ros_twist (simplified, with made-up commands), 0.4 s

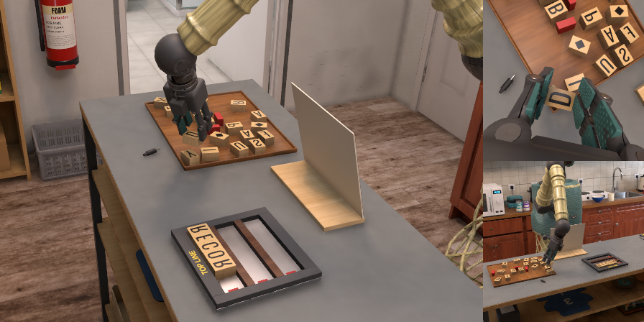R 701 -532 99, -33 -26 -91, -56 83 -3, 41. Base. Camera 1303 589 752, -47 -72 -51, -85 53 4

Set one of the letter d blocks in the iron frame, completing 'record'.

twist: {linear: {x: 0.079, y: 0.255, z: 0.000}, angular: {x: -0.07, y: -0.02, z: -1.31}}
gripper: {position: 0.031}
cmd_vel: {linear: {x: 0.000, y: 0.000}, angular: {z: 0.000}}
